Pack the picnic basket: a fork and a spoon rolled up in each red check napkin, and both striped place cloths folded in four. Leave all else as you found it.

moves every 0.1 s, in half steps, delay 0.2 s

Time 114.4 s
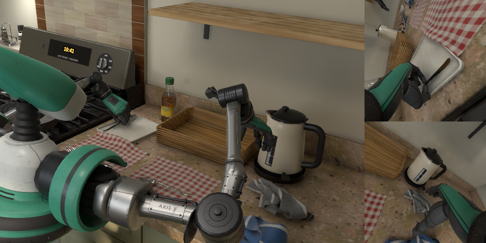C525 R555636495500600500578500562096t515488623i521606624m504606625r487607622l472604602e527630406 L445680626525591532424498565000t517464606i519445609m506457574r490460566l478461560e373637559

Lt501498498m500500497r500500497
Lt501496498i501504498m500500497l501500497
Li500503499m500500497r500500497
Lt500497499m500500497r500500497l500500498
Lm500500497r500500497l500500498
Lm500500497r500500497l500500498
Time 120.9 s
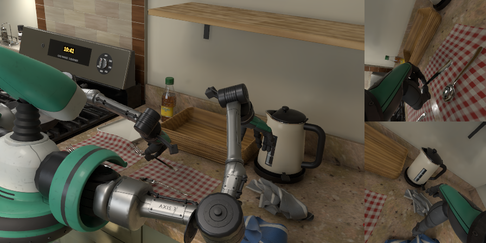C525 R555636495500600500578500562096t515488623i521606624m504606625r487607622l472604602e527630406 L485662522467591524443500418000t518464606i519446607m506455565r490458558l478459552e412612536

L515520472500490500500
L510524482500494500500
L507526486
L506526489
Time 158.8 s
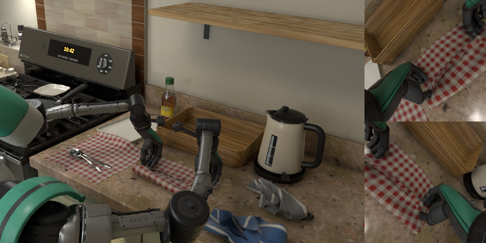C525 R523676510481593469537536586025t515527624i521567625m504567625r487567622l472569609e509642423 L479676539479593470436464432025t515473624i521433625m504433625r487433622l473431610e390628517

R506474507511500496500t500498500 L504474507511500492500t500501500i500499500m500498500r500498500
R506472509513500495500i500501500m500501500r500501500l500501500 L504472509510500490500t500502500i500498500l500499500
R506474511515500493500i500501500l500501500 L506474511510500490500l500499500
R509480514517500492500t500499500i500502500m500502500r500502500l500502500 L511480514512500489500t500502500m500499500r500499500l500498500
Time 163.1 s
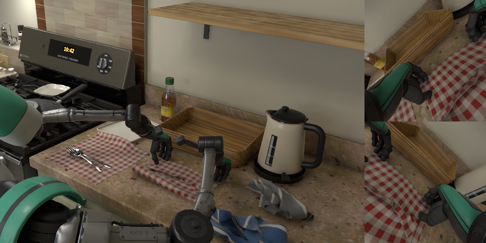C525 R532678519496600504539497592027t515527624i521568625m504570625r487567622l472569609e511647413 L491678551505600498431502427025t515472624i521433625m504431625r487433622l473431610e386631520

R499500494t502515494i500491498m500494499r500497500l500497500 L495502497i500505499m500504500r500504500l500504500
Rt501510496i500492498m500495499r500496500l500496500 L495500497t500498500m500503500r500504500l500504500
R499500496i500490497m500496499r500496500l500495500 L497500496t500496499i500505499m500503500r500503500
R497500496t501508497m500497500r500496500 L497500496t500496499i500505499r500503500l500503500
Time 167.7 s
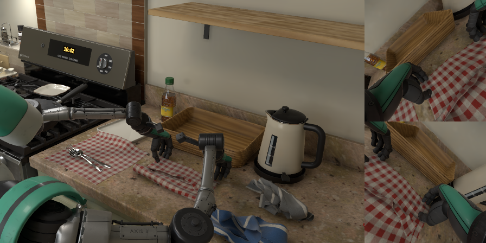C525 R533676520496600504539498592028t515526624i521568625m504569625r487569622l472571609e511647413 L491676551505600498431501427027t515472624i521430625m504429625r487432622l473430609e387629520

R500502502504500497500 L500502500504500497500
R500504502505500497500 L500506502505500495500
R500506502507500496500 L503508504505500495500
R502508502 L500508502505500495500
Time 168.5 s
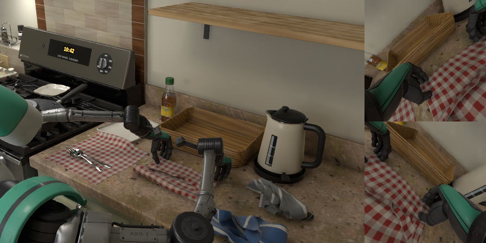C525 R533678520498600509539492592027t515526624i521568625m504568625r487569622l472571609e511648411 L491677552509600502432508428028t515475625i521432626m504432625r487432622l472429609e385630521

R500508502
Rt500498500
Lt501501500
hold
Rt501498501
R500506502t501498501 L500508502
R500504500t501499500r501497500l500497500 L500506502t500498500i500503500r500504500l500505500
R500504500502500500500t501506499i500497500m500498500r501495500l500495500 L500506502502498500500t500493499i500505499m500502500r500506500l500507500
Rt500500501i500499500m500499500r500497500l501497500 L500506500t501488497i500507498m500503499r500506500
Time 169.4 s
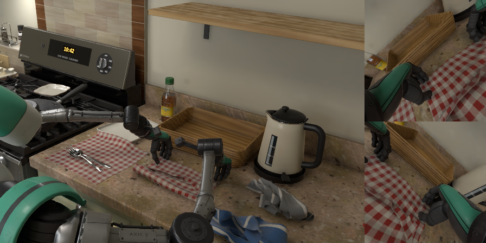C525 R533678520498600509539492592027t515526624i521568625m504568625r487569622l472571609e511648411 L491677552509600502431508428027t515474624i521432626m504432625r487432622l472429609e385630521

R500504500502500500500t501508498i500496499m500498499r500498500l501498500 L500506500502500498500t502482495i500510497m500506498r500504500l500504500
Rt500499500i500499500m500499500 L500504500502500498500t501486496
R500504498502500500500t500502500i500499500r500498500l500498500 L498500500502500498500t501487496i499507498m500505499r500502500
Rt500508498i500496499m500498500r500498500l500498500 Lt501488495i499507498m500505499r500503500l501502500
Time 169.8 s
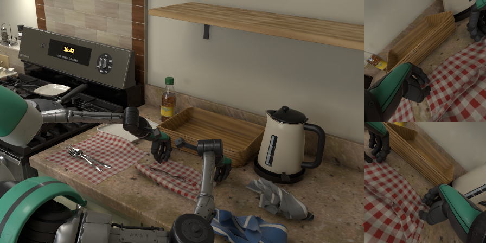C525 R533678520498599511539491592020t516531623i521565625m504567624r488564622l473566609e511648410 L491678552510599503432509427006t517460621i521442623m504436624r487438622l472437609e384631521

R500502498502500498500t499500501i500497500m500497500 L500498498502500500500t501492497l501503500
R500502498t499500502m500496501r500498500l500498500 L500500498504500499500t501493497i500507498m500503499r500503500l500503500
R500500498504500499500i500499501m500496501 Lt501494498m500502500r500503500l500503500
Rt500500501i500497500m500495500r500497500l500497500 L498500500502500498500t501496499i500506498r500503500l500503500
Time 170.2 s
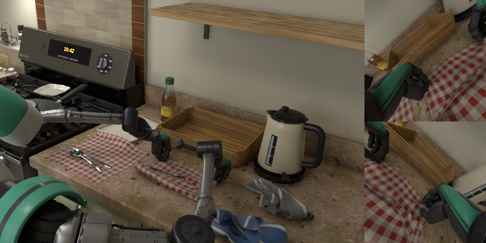C525 R533678520500599512539489591013t515535623i521562625m504564625r488562622l473564609e512648409 L491678551511599505432511427000t516453619i520444623m504442623r487442622l473440609e383631522

R500504498502500500500i500496500 Lt499512506i500497502m500499503r500498500l500498500
R498504498t501510497i500495499m500497499r500495500l500495500 L500500498502500498500t500504502i500500501m500498501r500501500l500501500
R498504498502500500500t502521492i500491497m500495498 Lt501491497i500507498m500502500l500502500
Rt503528487i500487494m500493496l500497500 Lt500502502i500502501m500503501r500506500l500505500
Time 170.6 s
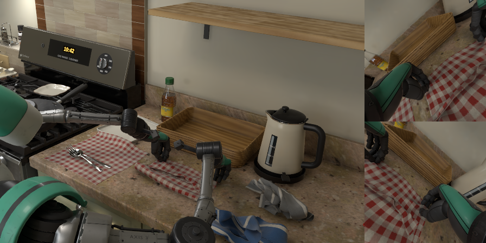C525 R533678520500599514539487591006t516538624i521558625m504559625r488559622l472560609e512649408 L491678551513599506432513428000t515458622i521443625m504442624r487443622l472441609e382631522

R500500498502500498500m500493497r500498500l500498500 L498500498502500498500i500502501r500506500l500505500
R500498498502500498500i499487495 Lt500503503i500504500m500503501r500506500l500505500
R500498498502500500500 Lt500500501i500506499m500505500r500505499l500505500
Ri498486495r500499500l500499500 Lt500498501i500506499m500505500l501504500
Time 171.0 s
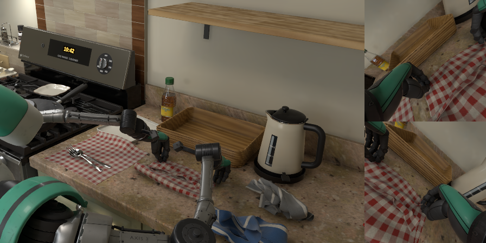C525 R533679519501599515539486591000t516546621i522558624m504555623r488555622l472557609e512649407 L491678551514599507432515428000t515457623i521445626m504445625r487449622l472446609e382631523

Rt502520490r500499500 Lt500497501i500506499m500505500
Rl500499500 Li500507499m500505500
Ri499485494m501495498r500499500 Lt501495498m500503499
Rt503521489l500499500 Lt502480492i498515494m500508496
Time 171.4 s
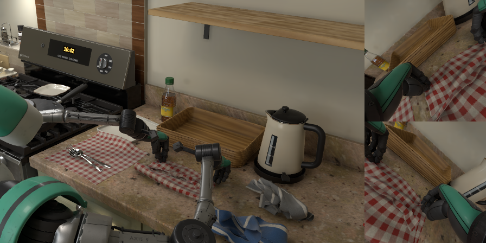C525 R533678519501599516539485591000t516546621i521559625m504554623r488554622l472556609e512649407 L491677551514599507432515428000t515456625i522446627m504449626r487453621l473451609e381630523

Rr500499500 Lt503469485i497520491m501511494
Ri500484494 Lt504466484i497521491
hold
hold
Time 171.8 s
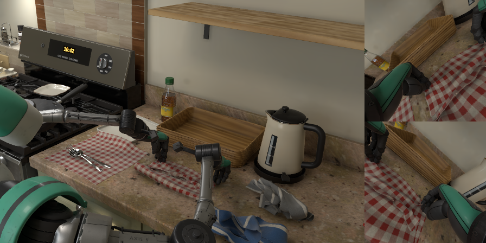C525 R533678519501599515539485591000t516547621i520559625m504555623r488553622l472555609e512649407 L491678551514599507432515428000t514453624i522448626m504452625r487453621l473451609e381630523

Rm500494498
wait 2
Rr500499500l500499500 L500500500
L500496500t505471485
L500490500t503480491i498513495m500505497r500498501l499498500
L500484498t502492497i499508497m500501499r500498500l500498500
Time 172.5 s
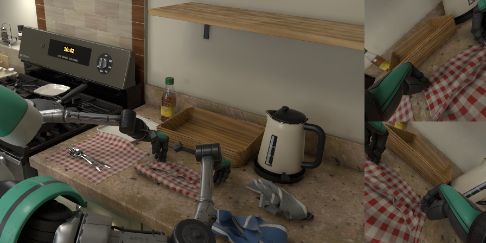C525 R533678519501599515539485591000t517546621i522558625m504554624r488552622l472554609e512649407 L491678551514599507432514428000t514452624i522448626m505452625r487453621l473451609e381630523

L500482498t501509500i500497499m499493500r500493500l500493500e502486500
L500484500t501504500i499503499m500498500r500498500l500498500
L500488498t500508500i499498499m500494500r500494500l500494500
L497494496498500502500t500504500i499499499m500497500r500497500l500497500
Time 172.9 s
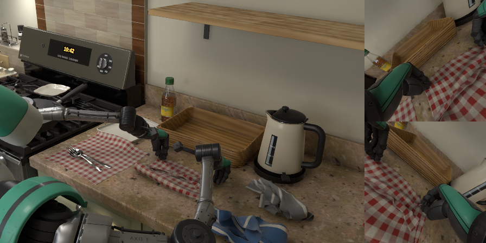C525 R533678519501599515539485591000t517546621i522558625m504554624r488552622l472554609e512649407 L491675551514599507432514428000t515455624i522446626m504449625r487448621l473446609e381629523

L497496496497500505500t500508500i500494499m500492500r500492500l500493500
L497498496t500503500i500498500m500498500r500498500l500498500
L497498496496500503500t500507500i500493500m500494500r500494500l500494500
L497498496496500503500t500503500i500497500m500497500r500498500l500497500
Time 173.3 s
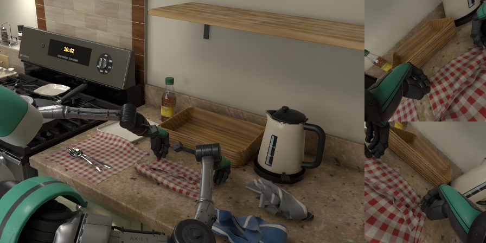C525 R533678519501599515539485591000t517546621i522558625m504554624r488552622l472554609e512649407 L490673551512599506432512427005t515463624i521444625m504443625r487442621l472441609e382628523

L499496496496500503500t500508500i500492500m500492500r500492500l500492500
L499496496496500503500t500503500i500498500m500497500r500497500l500497500
L497496496496500503500t501507500i500493500m500493500r500493500l500493500
L497498496496500503500t501502500i500498500m500498500r500498500l500498500
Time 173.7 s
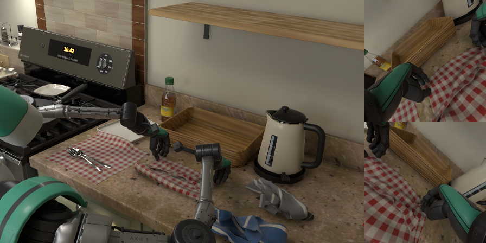C525 R533678519501599515539485591000t517546621i522558625m504554624r488552622l472554609e512649407 L490673550510599503432509427017t514469624i521437625m504437625r487437621l472435609e382627522

L497498496496500503500t500507500i500492500m500493500r500493500l500493500
L497498496t500502500i500498500m500498500r500498500l500498500
L497498496498500502500t500507500i500493500m500493500r500493500l500493500
L498498498498500502500t500509500i500492500m500492500r500492500l500491500
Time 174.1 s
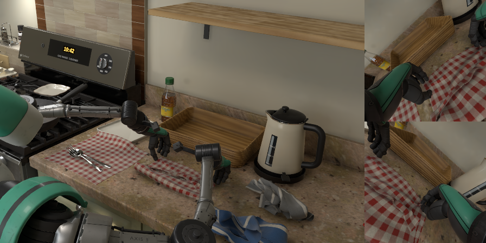C525 R533678519501599515539485591000t517546621i522558625m504554624r488552622l472554609e512649407 L489673549508600501432506427028t515475624i521431625m504431625r487431621l472429609e383627522

hold
Lm500496500
hold
hold
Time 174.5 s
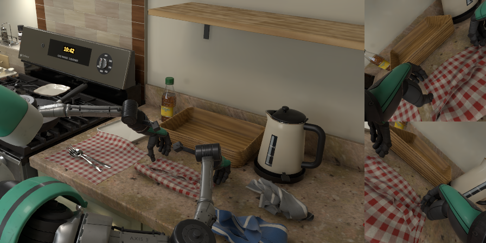C525 R533678519501599515539485591000t517546621i522558625m504554624r488552622l472554609e512649407 L489672549507600500432505427045t515483624i521423625m504423625r487423621l472420609e383627522

L500502500
L500506500
L500512498
L500518498
L500520500
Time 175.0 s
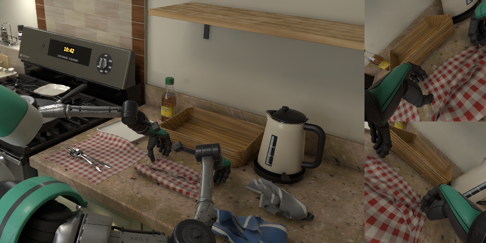C525 R533678519501599515539485591000t517546621i522558625m504554624r488552622l472554609e512649407 L489673549507600500432505427046t515484624i521423625m504422625r487422621l472419609e383627522

L500518500
L500512500
L500508498
L500504498
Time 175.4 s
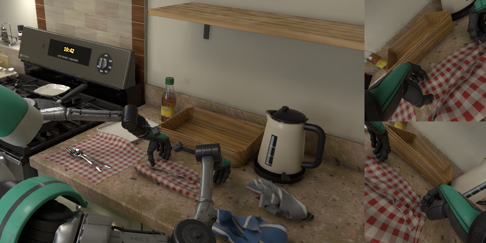C525 R533678519501599515539485591000t517546621i522558625m504554624r488552622l472554609e512649407 L489677549507600500432505427047t515484624i521423625m504422625r487422621l472419609e383629522

L500506500
hold
hold
Lt501500501m500501500l500501500
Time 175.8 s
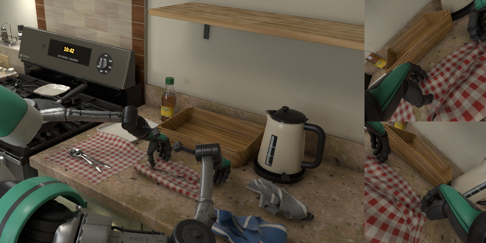C525 R533678519501599516539485591000t517546621i522558625m504554624r488552622l472554609e512649407 L489678548507600500432505427046t515484624i521423625m504422625r487422621l472419609e383630522

Lt501498500i500502500m500502500r501502500l500503500
L500506498t501493500m500501500r501505500l500506500
Lt501487498i500506499m500502499r500505500
L498506500502500498500t502477495i500511498m500505498r500504500l500504500
Lt503472492i499515497m500509498r500503500l500503500
L498502500t502480494m500508499r500504500l501504500
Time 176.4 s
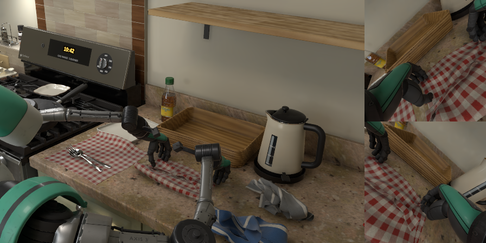C525 R533678519501599515539485591000t517546621i522558625m504554624r488552622l472554609e512649407 L489678548507600500432504427039t515478624i521425625m504424625r488426621l472425609e383630522

L500500498502500500500t500492498i500507499m500506500r500506500l501505500
Lt499503503i500501501m500504501r500506500l500506500
L500500498t499506504m500502501r500505500l500505500
L500500498t499509503i500497501m500500501r500502500l500502500
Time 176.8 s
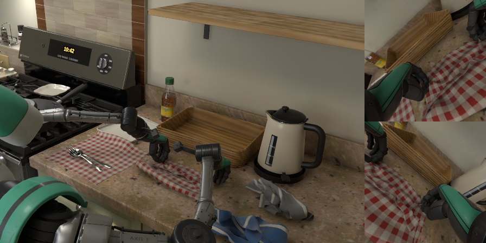C525 R533678519501599515539485591000t517546621i522558625m504554624r488552622l472554609e512649407 L489678548508600501432506427001t517453617i520440622m504433623r488431621l473429609e382630523

L498500498502500498500t499512503i500496501m500499501r500499500l500499500
Lt499513504i501495502r500498500l500498500
Lt499509503i501498502m500500501r500499500l500499500
L500502498t499503502i500498501m500499501r500504500l500503500
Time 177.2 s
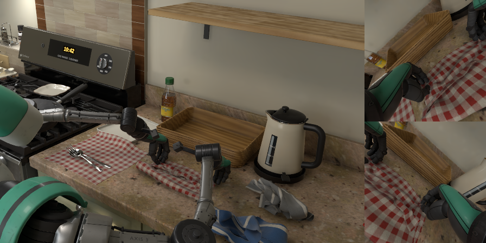C525 R533678519501599515539485591000t517546621i522558625m504554624r488552622l472554609e512649407 L489678548509600502432507427011t516462621i520438624m504435624r488435621l472433609e382630523

L498504498500500500500t500494499i500503499m500502500l500505500
Lt501487496i499507498m500504499r500504500
L498504500502500500500t502482493i500510497m500506498r500502500
L500502498t502482493i500510497m500506498r500502500l500502500
